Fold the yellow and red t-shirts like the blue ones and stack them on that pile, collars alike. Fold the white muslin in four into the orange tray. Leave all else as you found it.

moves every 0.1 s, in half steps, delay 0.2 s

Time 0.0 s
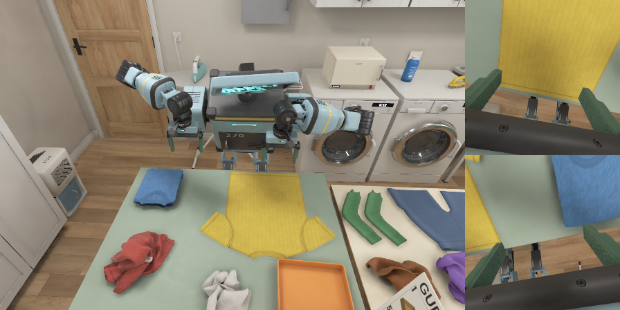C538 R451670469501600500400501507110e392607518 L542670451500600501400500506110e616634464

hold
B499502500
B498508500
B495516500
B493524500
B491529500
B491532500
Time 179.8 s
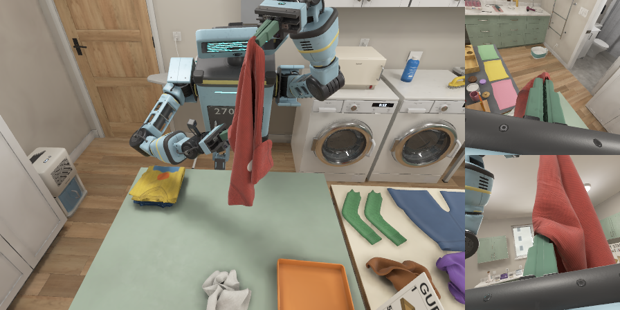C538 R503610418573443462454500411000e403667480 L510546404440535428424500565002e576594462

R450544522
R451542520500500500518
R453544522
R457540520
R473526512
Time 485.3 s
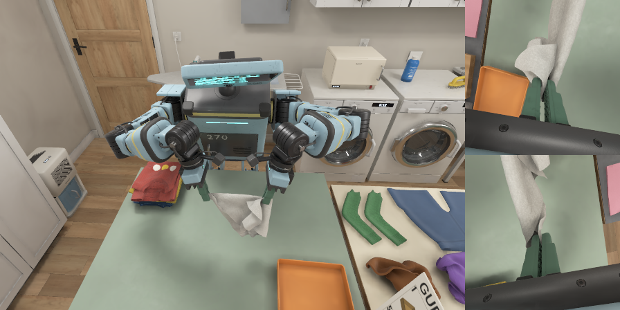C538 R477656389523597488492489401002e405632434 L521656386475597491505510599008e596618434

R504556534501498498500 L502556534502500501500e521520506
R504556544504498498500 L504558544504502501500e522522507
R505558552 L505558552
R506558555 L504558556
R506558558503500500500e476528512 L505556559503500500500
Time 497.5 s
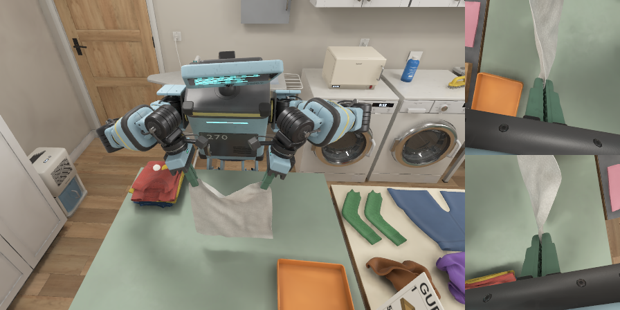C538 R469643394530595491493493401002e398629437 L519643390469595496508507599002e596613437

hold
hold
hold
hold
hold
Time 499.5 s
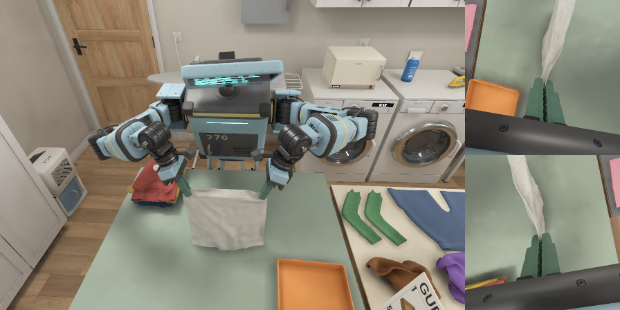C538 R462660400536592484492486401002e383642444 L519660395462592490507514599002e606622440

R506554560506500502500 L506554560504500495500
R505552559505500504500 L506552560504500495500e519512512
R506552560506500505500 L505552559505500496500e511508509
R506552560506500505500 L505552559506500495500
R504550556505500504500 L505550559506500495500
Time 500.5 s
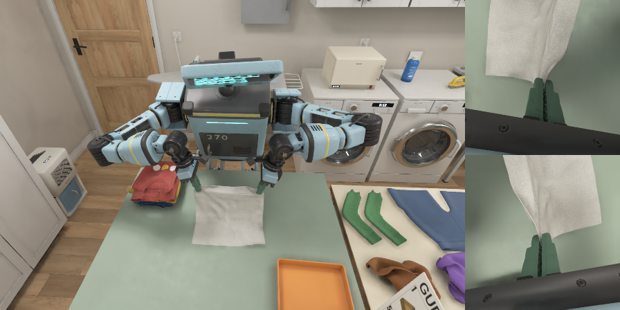C538 R464688431528596493492495400002e376654451 L521688427471596498508505600002e613630443

R502514517 L501514516
hold
hold
hold
hold
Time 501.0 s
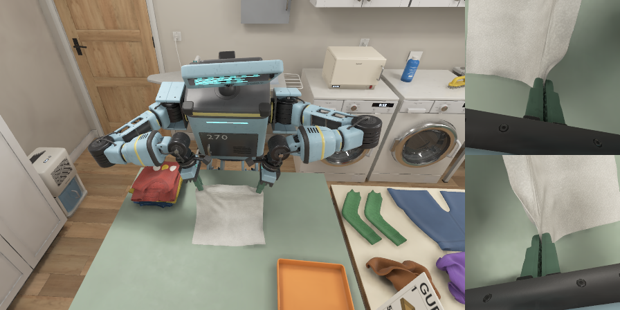C538 R465693437527596494492496400002e375656451 L521693433472596499508504600002e613632443

R499498484503502500500 L501498486504498501500
R499498469508504499500 L500496470508494499500
R497500455513508500500 L500500457512490497500e484494488
R495504448513512503500 L501504450512488494500
R494510442513516503500 L500510444512484494500
R494518442513518503500 L500518444514482495500
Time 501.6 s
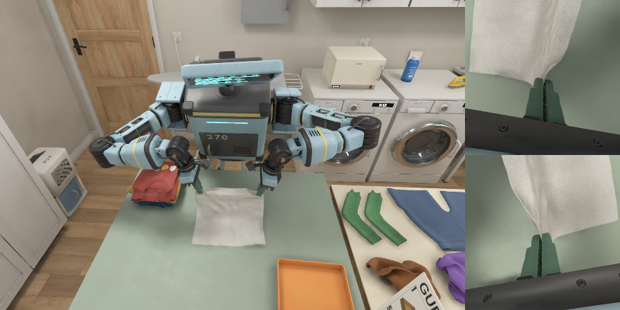C538 R465693431527596499489502401002e377656450 L522693427473596503504498600002e612632442

R495528441516520502500 L501526443516480495500
R495534441519522505500 L500532444518478493500
R494540445520522503500 L499540446519478492500
R495544448520522503500 L501544450519478492500e464518475
R494546452519522502500 L500546454519478495500e469522478
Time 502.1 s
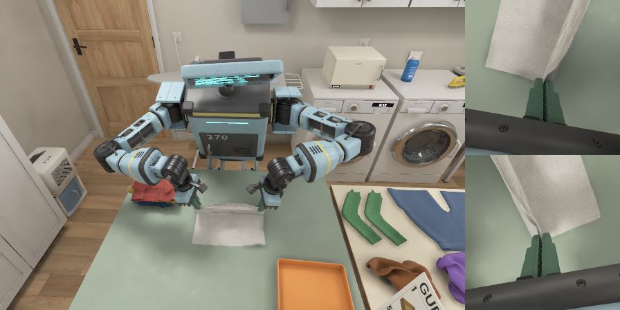C538 R464698416525596509472516405002e383659446 L521698412476596513487483598002e605635436

R496546456519520502500e529514485 L502544458518480496500e467524480
R495546464519518502500e527512488 L503544467518482496500
R494536468516516502500 L502536471515484497500
R493532479512512501500 L502532481511488496500
R495522486507506501500 L500520487505494496500
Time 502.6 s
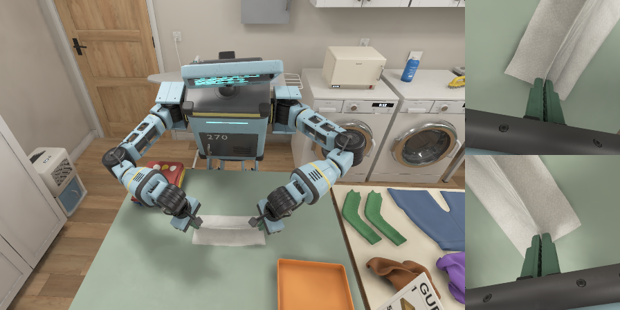C538 R463709403527594522455532417002e391663442 L521709400476594526468467589002e596641430

R496512495 L502510494502498497500
R497504498
hold
R497498500
R497500500 L503500500
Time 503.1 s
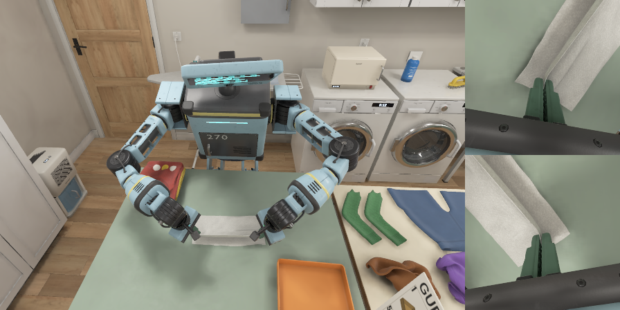C538 R463715400528592527451538422002e394665441 L521715397476592531463462585002e592644428

R498510496503500500500 L501510496503502500500
R499518492507500498510 L501518493506502502510
R497516490506500499507 L502516491506500502507
R496506492501500498511 L502506491502500501507
R495500494 L502500491
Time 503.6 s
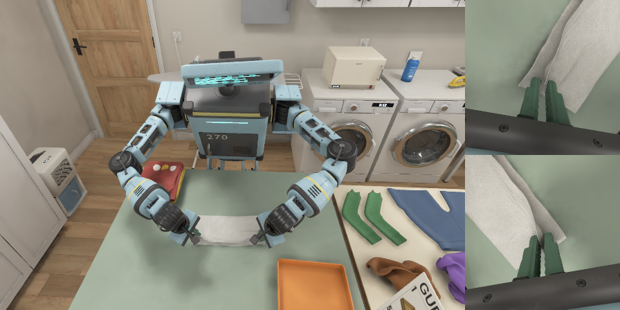C538 R463717398529591530451541423009e396666440 L521717396476591534463459584012e591646427

R493502492499500502509 L502498491500500500510
R495504491 L503500490
R494502488 L504498488
R491498483 L506494482497500498500
R486492476496500502500 L507488475495500496500
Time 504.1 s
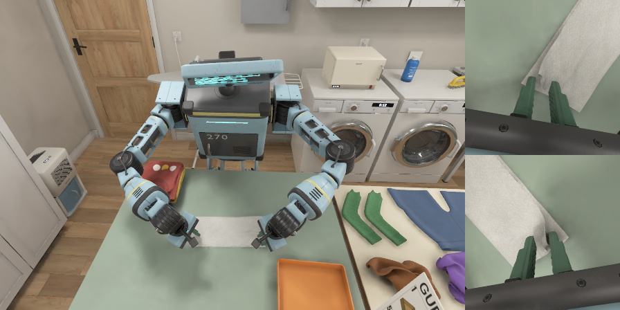C538 R461717396529591530451541423020e397666440 L522717394475591534463459583020e590647427

R488478473492500504500 L506476469492500497500
R490462474488500506500 L506464472488500496500e497470498
R495446481484500511500 L503448480482500494500e504456501
R497440488483500512500 L500440490481500493500e509454505
R499460494488500509500 L499458494
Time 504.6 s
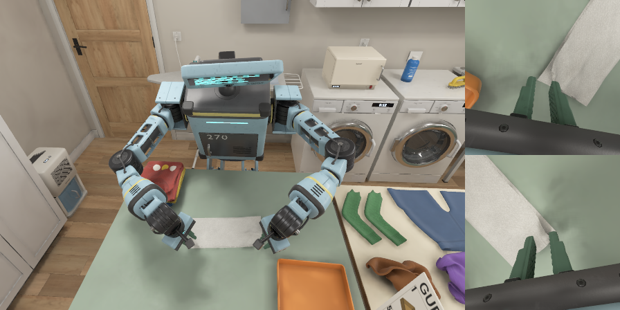C538 R459711390526594524450534420020e398663438 L524711387479594527462466586020e588644426

R500486497 L500486497497500498500
hold
hold
R489484504497496500500 L491486505496492499500
R477470507492494501504 L480474510490484497504
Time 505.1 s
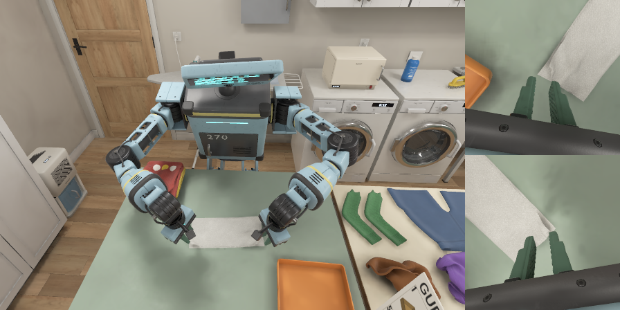C538 R458704389521596517448526419020e397658437 L524704386482596520461474588020e590638427

R469462507490494503500 L474470510488482496500
R467464507490494503503 L471472511489482494506
R454460510490492503500e457474523 L459478514492476491500
R438456518490488503503e446472531 L444482520494470488503
R430454522489488501500e441474538 L436484524494466488500e447464487
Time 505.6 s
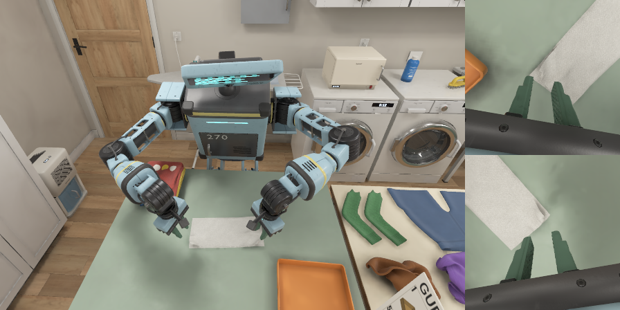C538 R452696391518598511452518414027e391654440 L518698388484598510447483583027e590633428

R432454523489488501504 L434484523494466488504e441464488
R433452521490488503500 L436482524494466488500e433466491
R434456520490488503500 L437486522496466489500e432470493
R443466519493490502500 L441496520496468492500
R453474519496490502505 L444502517495472496505
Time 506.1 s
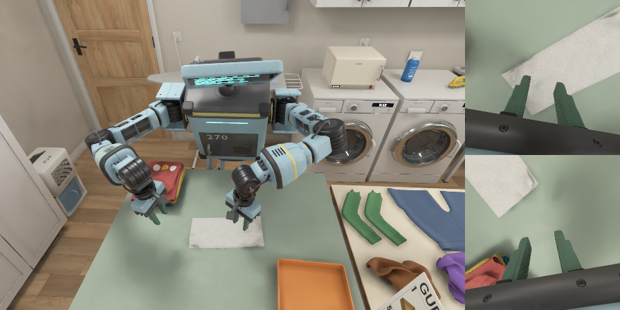C538 R433684396516599503462509408034e376647450 L501694395494600501423495564034e575624425

R460482519496492502500 L448510518494472501500
R461478518496492502500 L448508518494472501500
R458478518496492502500 L445508518494472501500
R455480519496492502505 L444508517494472501505e445492503
R457480517496492502500 L445510518494472501500
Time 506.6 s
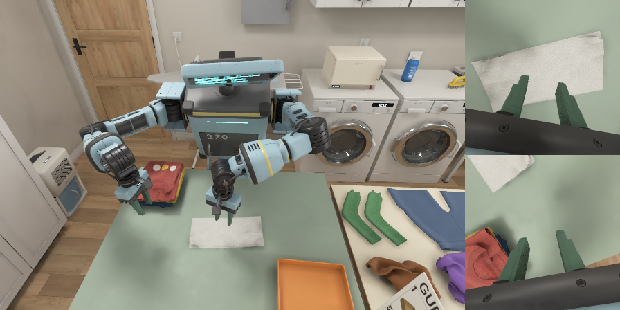C538 R421677401514599499470503405039e367644458 L486695399498600496409500541039e561621423

R459480517496492502500 L447510517494472501500
R468482516 L445518516493474499500
R473488512 L442530516493474499500
R477488510 L439534516494474501500e429514511
R478490508 L441536515494476501500e429516513
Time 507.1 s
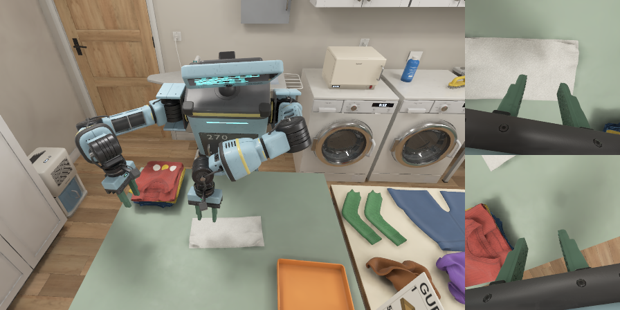C538 R411672405513599496475500403044e361643466 L471699404500599490401502516044e545621424

R483494509 L453546512496484499500
R487498507 L468554506
R495500504 L486536502
R499500502 L497512500
L500500500
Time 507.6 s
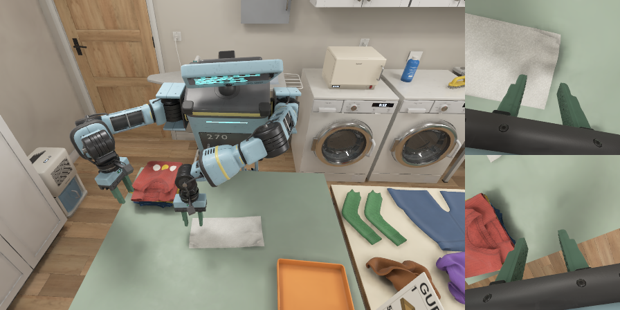C538 R406670408514599497475500403044e359642470 L458711407503599487400503501044e529627426

hold
L500502500498500499500
L500520500
L500536500
L500538500
